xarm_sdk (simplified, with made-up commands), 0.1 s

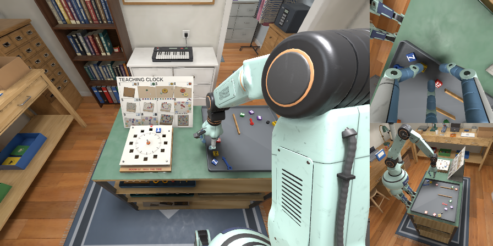R 427 89 98, -8 0 -100, 99 7 -8, 38, tips 0 -27 147, 23 13 146, -24 13 147. Base. Head 0 50. Camera 47 210 702, 64 0 -77, 0 -100 0
arm.set_servo_cartesian([426.7, 88.6, 97.8, -175.4, -0.4, 94.1])
arm.set_gripper_position(228)
arm.move_thumb(0.0, -27.5, 147.0)
arm.move_index(23.0, 13.5, 146.4)
arm.move_middle(-23.5, 13.4, 146.7)
base.move(0.0, 0.0, 0.0)
head.move(0.0, 50.0)

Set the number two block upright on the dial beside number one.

arm.set_servo_cartesian([413.5, 54.7, 74.4, -175.1, 0.3, 92.2])
arm.set_gripper_position(231)
arm.move_thumb(0.0, -27.9, 147.0)
arm.move_index(23.1, 13.6, 146.4)
arm.move_middle(-23.7, 14.0, 146.2)
head.move(0.1, 50.0)
